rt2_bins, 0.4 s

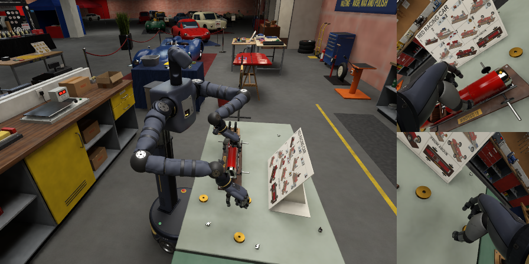R 563 -381 98, 2 -7 -100, 96 27 0, 40, tips 15 9 124, 15 85 125, 6 43 74, -10 40 66, -21 39 59. L 433 -67 165, 2 0 -100, -96 -27 -2, 42, tips 15 -7 124, 15 -86 126, 6 -43 74, -10 -40 66, -21 -39 59. Base. Camera 728 -1092 892, -39 78 -49, 90 43 -3

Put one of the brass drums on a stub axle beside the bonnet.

0 150 84 108 68 112 130 147 128 128 128 128 128 128 128 128 128 128 128 128 128 128 128 128 128 128 128 128 128 143 128 128 128 128 128 128 128 128 128 128 128 128 128 128 128 128 128 128
